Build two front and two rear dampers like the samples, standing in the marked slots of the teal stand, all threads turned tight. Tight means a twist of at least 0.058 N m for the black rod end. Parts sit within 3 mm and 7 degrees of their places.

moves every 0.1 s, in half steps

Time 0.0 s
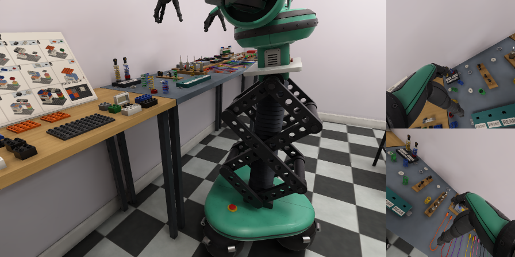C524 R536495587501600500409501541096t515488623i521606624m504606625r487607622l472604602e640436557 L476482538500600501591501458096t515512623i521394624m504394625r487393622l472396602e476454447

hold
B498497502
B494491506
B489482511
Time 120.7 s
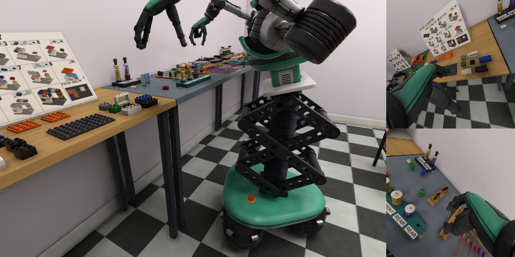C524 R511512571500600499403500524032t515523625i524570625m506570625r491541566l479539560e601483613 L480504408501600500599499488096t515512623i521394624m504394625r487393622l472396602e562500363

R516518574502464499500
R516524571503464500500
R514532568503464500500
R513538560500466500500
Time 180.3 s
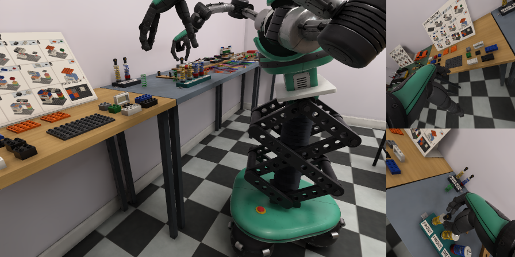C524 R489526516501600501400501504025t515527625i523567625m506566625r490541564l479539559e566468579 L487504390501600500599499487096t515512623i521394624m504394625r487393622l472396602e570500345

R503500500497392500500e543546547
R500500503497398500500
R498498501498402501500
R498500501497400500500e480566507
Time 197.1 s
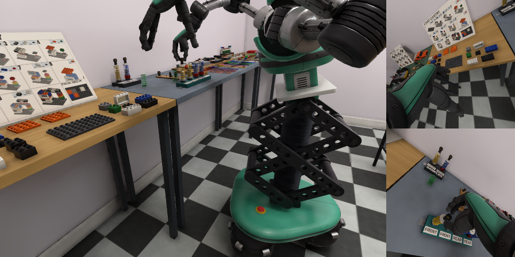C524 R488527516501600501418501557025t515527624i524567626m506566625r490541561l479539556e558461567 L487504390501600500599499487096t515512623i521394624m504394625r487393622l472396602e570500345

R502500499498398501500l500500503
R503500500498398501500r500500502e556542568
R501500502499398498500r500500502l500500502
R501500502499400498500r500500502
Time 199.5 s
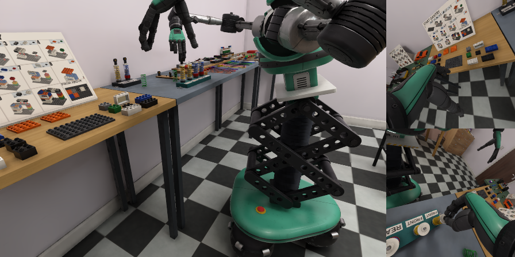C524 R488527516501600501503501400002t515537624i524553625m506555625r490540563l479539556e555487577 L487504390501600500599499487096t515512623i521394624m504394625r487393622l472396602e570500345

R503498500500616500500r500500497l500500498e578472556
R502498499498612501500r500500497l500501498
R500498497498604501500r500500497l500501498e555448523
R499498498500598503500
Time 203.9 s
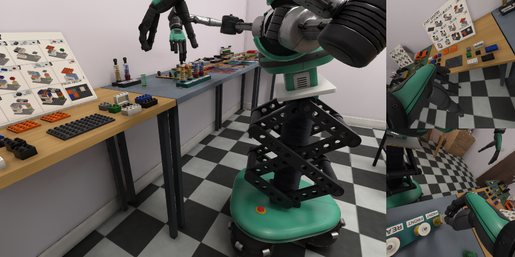C524 R489527516501600501506501400002t515538624i524555626m506555626r490540562l479539556e555490577 L487504390501600500599499487096t515512623i521394624m504394625r487393622l472396602e570500345

R502498499500598500500l501501498
R499498498500602500500t502516494r500500497l500500498e565472543
R498500497501602502500l500500498
R499500496500602503500
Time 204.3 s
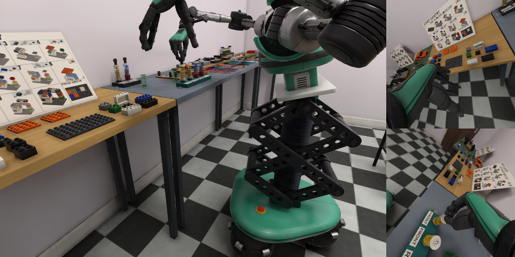C524 R489527516501600501439502421001t515538624i524554626m506555626r490540559l479540554e567484585 L487504390501600500599499487096t515512623i521394624m504394625r487393622l472396602e570500345

R500500497498600501500r500501497l500501498e530454507
R499500498498598501500
R497500500500600500500
R496500498500594500500
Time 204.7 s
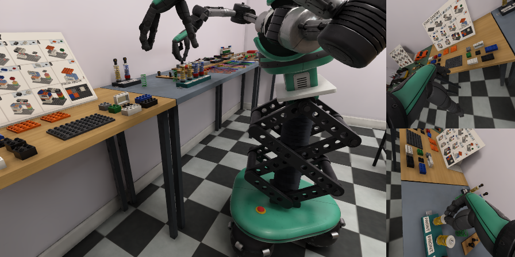C524 R489527516501600500402501480001t514538624i524553626m506555626r490541557l479541552e571475585 L487504390501600500599499487096t515512623i521394624m504394625r487393622l472396602e570500345

R496498498501572502500i498493497r499501499l500501499
R497498500501548502500e479474476
R498500501500538500500
R498500501500534500500t505516494i499495498m499489495r500501499
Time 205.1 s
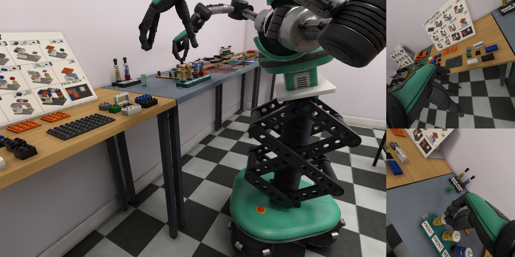C524 R488527516501600500401500516002t513538624i524552625m506556626r490542556l478542551e566470580 L487504390501600500599499487096t515512623i521394624m504394625r487393622l472396602e570500345

R500500500500534500500
R500500500500534500500
R498498501500534500500
R498498501500534500500
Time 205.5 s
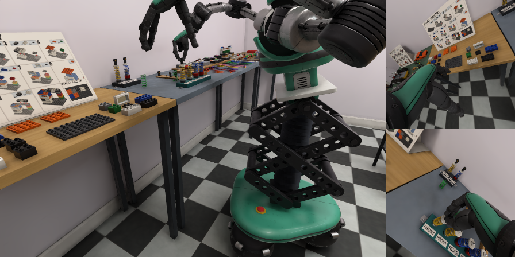C524 R488527516500600500408500539002t513537624i524552625m506556626r490543556l478542551e562468576 L487504390501600500599499487096t515512623i521394624m504394625r487393622l472396602e570500345

R502500499500488500500
Rt507517494m499489494
hold
hold
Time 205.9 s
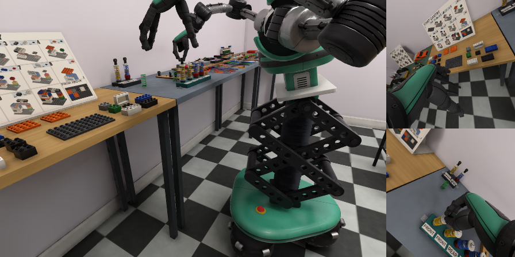C524 R488527516500600500405500531002t514537624i524552625m505556626r490543556l478542551e563469577 L487504390501600500599499487096t515512623i521394624m504394625r487393622l472396602e570500345

hold
R500500500500526500500e487488482
R498500501500552500500
R498500501500564500500
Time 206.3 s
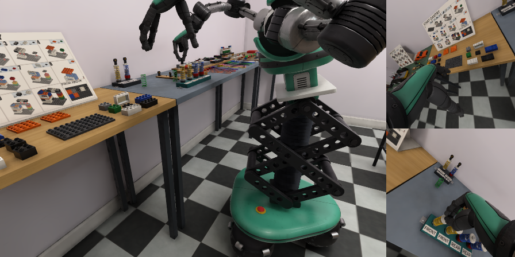C524 R488527516500600500415500552002t514537624i524552625m505556626r490543556l478542551e560467573 L487504390501600500599499487096t515512623i521394624m504394625r487393622l472396602e570500345

R498498501500560500500e466482455
R500498500500538500500
hold
hold
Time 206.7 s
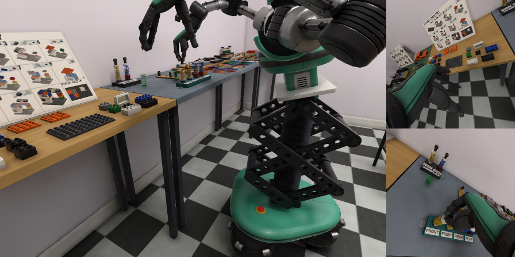C524 R488527516500600500429500570002t513538624i524552625m505557626r490543556l478542551e555465567 L487504390501600500599499487096t515512623i521394624m504394625r487393622l472396602e570500345

hold
R500500500500490500500t506513496i499496499m500490496
R500500500500478500500t502504499i500499500m500497499
R500500500500474500500t500499500i500501500m500501500
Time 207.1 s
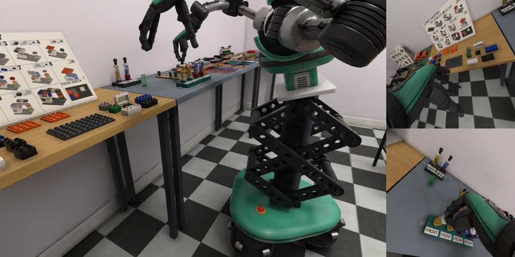C524 R488527516500600500422500562003t513537624i524552625m506557626r490543556l478542551e556466569 L487504390501600500599499487096t515512623i521394624m504394625r487393622l472396602e570500345

R501500502500474500500t500499500i500501500m500502500
R502500499500478500500t500498500i500502500m500502500
R502500499500482500500t500498500i500503500m500503500
R500498500500490500500t501495500i500509501m500505500r500499501l500499501
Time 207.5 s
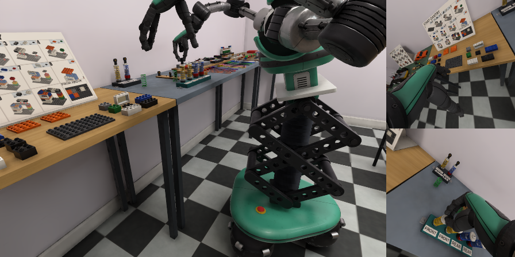C524 R488527516500600500414500551007t513535625i524555625m506559626r490543556l478542551e559467572 L487504390501600500599499487096t515512623i521394624m504394625r487393622l472396602e570500345

Rt501490500i500513500m500510499r500497503
Rt502492500m500507499r500498506l501498505
Rr500499504l501499504
Rm501501500r500500503l501498504
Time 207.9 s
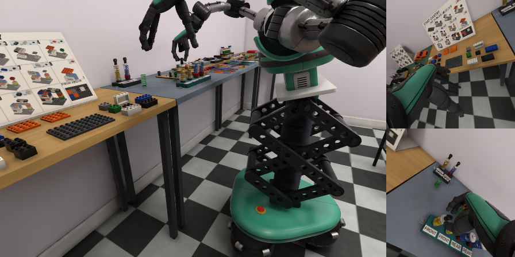C524 R488527516500600500413500550027t514526624i524567625m506568625r490540561l479540555e559467573 L487504390501600500599499487096t515512623i521394624m504394625r487393622l472396602e570500345

R500492500500498500500i499501500r500501504l500499504
R500476500500494500500l500500504
R500452500500488500500t500506500i500495500m500495500r500500504e516484505
R501430502500482500500i500495500e525476506
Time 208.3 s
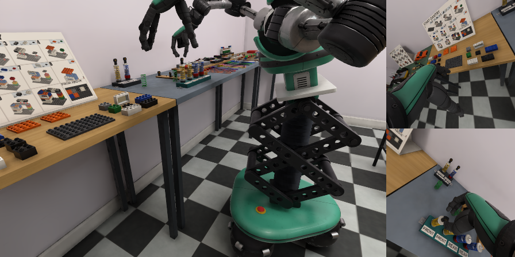C524 R488520516500600500410500544022t515528625i524565626m506566625r490540565l478539559e561466573 L487504390501600500599499487096t515512623i521394624m504394625r487393622l472396602e570500345

R501410502500478500500i500495500m500495500
R500398500500476500500t501504499m500498499
R491394504500474500500t501509497i499495498m500496498r500500498l501500498
R478400514500474500500t500502500i500498500m500499500r500500499l501500500e513482498
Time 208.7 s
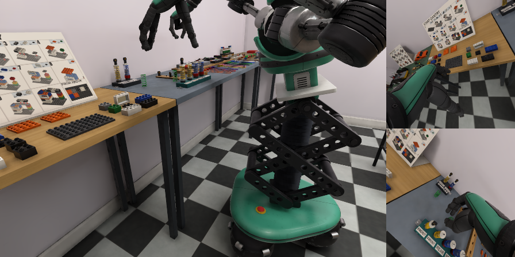C524 R486499517500600500404500528009t515536623i523560624m506561624r490540565l479539559e566461575 L487504390501600500599499487096t515512623i521394624m504394625r487393622l472396602e570500345

R463420528499474498500t500504499i500497499m500497500r500500498l500500499
R449444541500476500500t501506498i500497499m500497499r500500497l500500497
R439476556500476500500t500496501i500502501m500501501r500500501l500500501
R436504571500474500500i500503501
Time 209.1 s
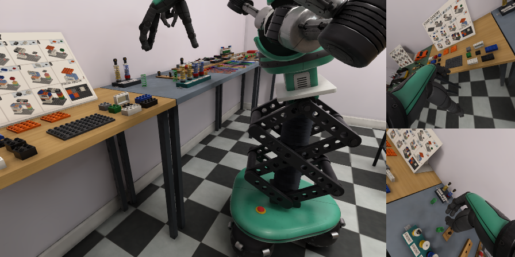C524 R475489526501600500400501510008t516537623i523560625m506560625r490540564l479539558e565462574 L487504390501600500599499487096t515512623i521394624m504394625r487393622l472396602e570500345

R440528583500472500500r500500502l500500502
R450544586501472502500m500501500r500500501l500500501e503538523
R464558585500474503500
R476566581500474503500
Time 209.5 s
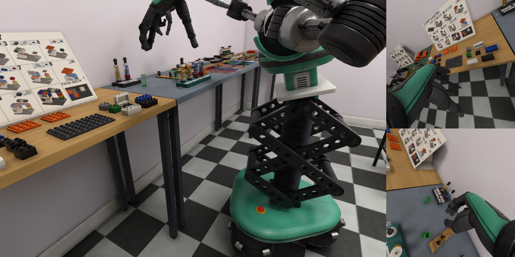C524 R466499544501600500400501490015t515532624i523561625m506562625r490540566l479539560e565470579 L487504390501600500599500487096t515512623i521394624m504394625r487393622l472396602e570500345

R486574581500472500500
R494578578501472502500
R500582573501472502500
R505586566500472500500
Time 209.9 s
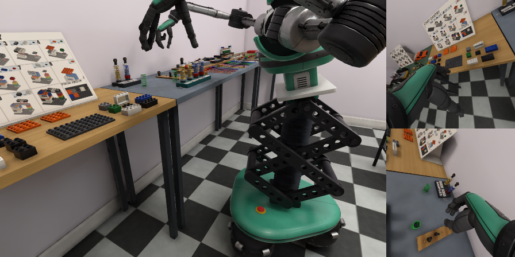C524 R465516560500600500405501470015t515532624i523561625m506562625r490540566l479539560e568482585 L487504390501600500599499487096t515512623i521394624m504394625r487393622l472396602e570500345

R509590561500472500500e512542516
R511594554500472500500
R510590543500474500500
R509584528500478500500
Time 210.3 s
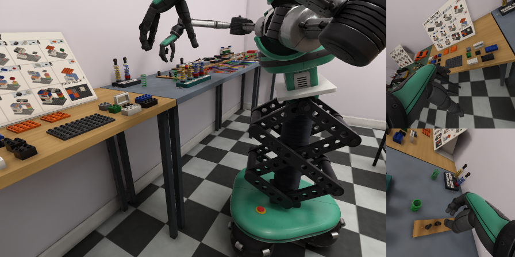C524 R467535570501600500412501452015t515532624i523561625m506562625r490540566l479539560e570491587 L487504390501600500599499487096t515512623i521394624m504394625r487393622l472396602e570499345

R505568516501482502500
R503548508501488502500
R501528502500492500500
hold
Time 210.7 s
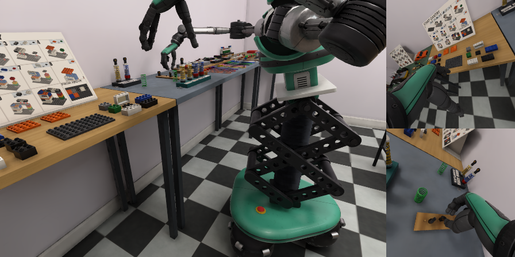C524 R467545571501600500416500445015t515532624i523561625m506562625r490540566l479539560e569496587 L487504390501600500599499487096t515512623i521394624m504394625r487393622l472396602e570499345

hold
R500498500
hold
R500506500500502500500
R502518499
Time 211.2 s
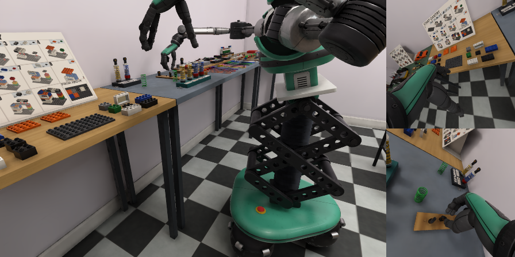C524 R467546571501600500416500446015t515532624i523561625m506562625r490540566l479539560e569497587 L487504390501600500599499487096t515512623i521394624m504394625r487393622l472396602e570499345

R503528500500502500500e502502503
R503532500
R500526500t500505500i500496500m500495500
R500516500
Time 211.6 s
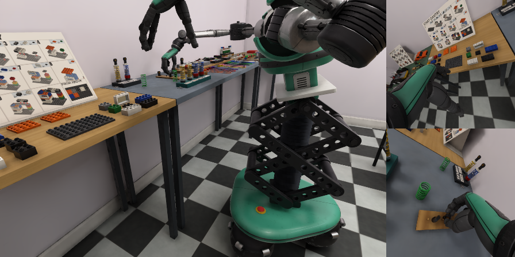C524 R468552571501600500416500446010t515534625i523559625m506559625r490540566l479539560e570498588 L487504390501600500599499487096t515512623i521394624m504394625r487393622l472396602e570500345

R500506500t500505500i500495500m500495500
Rt500505500i500495500m500495500
Rt500500499i500495500m500497500
Rt500504498i500499499m500498499
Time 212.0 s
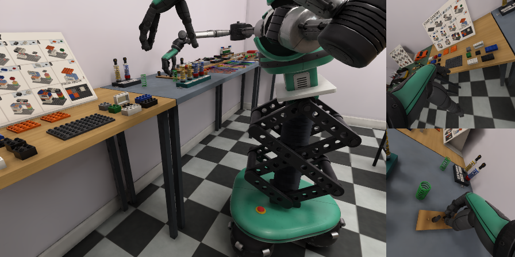C524 R468552571500600500416500446006t515535625i524555626m507556626r490540566l479539560e570498588 L487504390501600500599499487096t515512623i521394624m504394625r487393622l472396602e570500345

Rt501510497i499498499m499497498r500500497l500500497
Rt501511497i499499499l501500497
Ri499497499r500500497
Ri499496498m500496498r500500497l501501497
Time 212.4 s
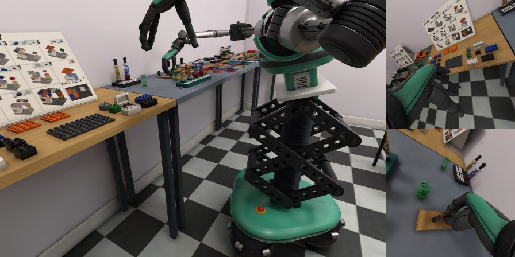C524 R468552571501600500416500446004t515537624i523557626m506556625r490540563l479539557e570498588 L487504390501600500599499487096t515512623i521394624m504394625r487393622l472396602e570500345

Rr500500497
R500494500r500500497l500500498
R500484500r500500497l500500498
R502468499501496502500
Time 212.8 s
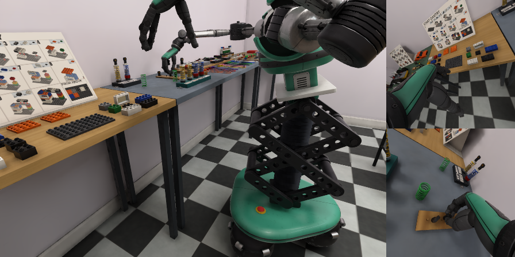C524 R468550571501600500416500446004t515537624i523557625m506556625r490540559l479540554e570498588 L487504390501600500599499487096t515512623i521394624m504394625r487393622l472396602e570500345

R503450498501488502500r500501498l500501498
R510434487500478500500
R518420474499470498500
R529418458500466500500r499501499l500501499
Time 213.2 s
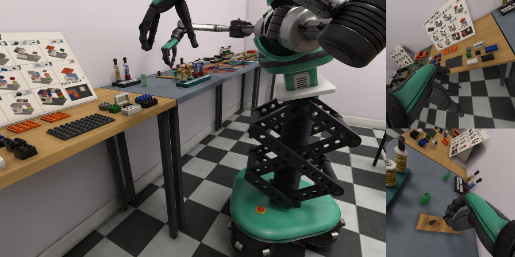C524 R470536568500600500426500433004t515537624i523557625m506556625r491541558l479541552e569495587 L487504390501600500599499487096t515512623i521394624m504394625r487393622l472396602e570500345

R537424447500464500500e503470500
R544436436502462499500
R550444430500462497500r500501499
R553454425499462498500
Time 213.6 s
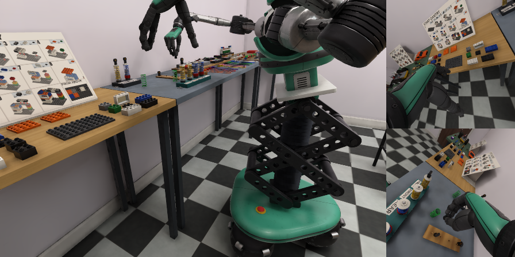C524 R480523554500600501447501415004t515537624i523557625m506556625r490542557l478542552e570490588 L487504390501600500599499487096t515512623i521394624m504394625r487393622l472396602e570500345

R555464423499464498500
R558474421499464498500
R560486420499462498500e503492500
R553498425499466498500
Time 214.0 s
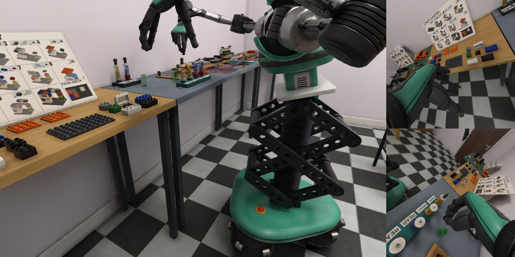C524 R491518538500600501471501404004t515537624i523557625m506556625r490542556l478542551e571489588 L487504390501600500599499487096t515512623i521394624m504394625r487393622l472396602e570500345

R543512437499472498500
R530522457499478498500
R517526477498484501500
R508520491498492501500
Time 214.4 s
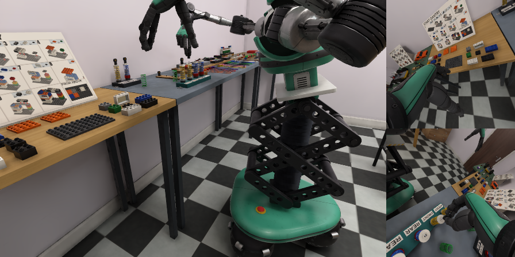C524 R497522530500600500485500401004t515537624i523557625m506556625r490542556l478542551e571490588 L487504390501600500599499487096t515512623i521394624m504394625r487393622l472396602e570500345

hold
R500502500499500498500
hold
hold
